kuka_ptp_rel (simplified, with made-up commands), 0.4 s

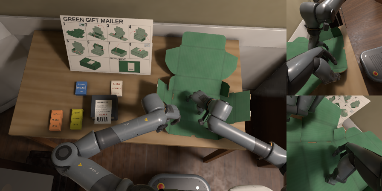R joints 27 35 -55 110 22 -61 36, 518 -16 18, 0 1 -100, 84 54 1, 45, tips 17 4 123, 27 87 125, 6 44 75, -13 40 67. L joints 40 72 -56 133 78 -60 -3, 410 121 93, -16 16 -97, -31 93 20, 16, tips 17 -24 124, 26 -69 125, 6 -44 75, -13 -40 66. Torso joints 660. Base. Camera 124 204 1213, 35 2 -94, 3 -100 -2

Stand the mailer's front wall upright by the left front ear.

R: GRIP(30.0)
R: SET_index({index_x 0.0, index_y 2.0, index_z 0.0})
L: PTP_REL {A1 -1.24, A2 -0.37, A3 -0.97, A4 -0.50, A5 -1.69, A6 1.03, A7 -0.46}
L: GRIP(7.6)
L: SET_thumb({thumb_x 0.3, thumb_y -6.3, thumb_z 0.2})
L: SET_index({index_x -1.2, index_y 4.6, index_z 0.4})
